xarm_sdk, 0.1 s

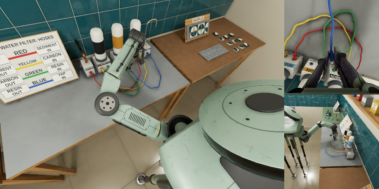R 729 -17 981, 15 7 -99, -41 91 0, 13. Base. Camera 195 289 1616, 42 -36 -83, -52 -84 11
arm.set_servo_cartesian([728.6, -17.0, 980.9, 179.7, 9.9, -155.8])
arm.set_gripper_position(96)
base.move(0.0, 0.0, 0.0)

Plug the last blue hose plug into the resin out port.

arm.set_servo_cartesian([759.6, -43.2, 975.5, 179.9, 10.0, -165.7])
arm.set_gripper_position(0)
base.move(0.2, -0.1, 0.0)
